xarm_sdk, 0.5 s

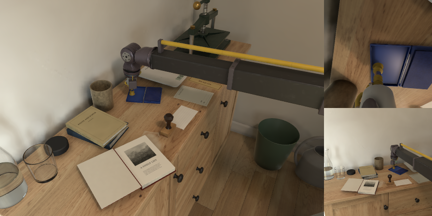R 778 -698 802, 5 -2 -100, -100 8 -5, 0. Camera 917 245 1465, -22 -76 -61, -96 27 0
arm.set_servo_cartesian([778.1, -698.1, 802.3, -176.9, -1.0, -94.8])
arm.set_gripper_position(0)

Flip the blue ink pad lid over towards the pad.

arm.set_servo_cartesian([771.9, -705.2, 824.7, -157.2, -6.0, -105.2])
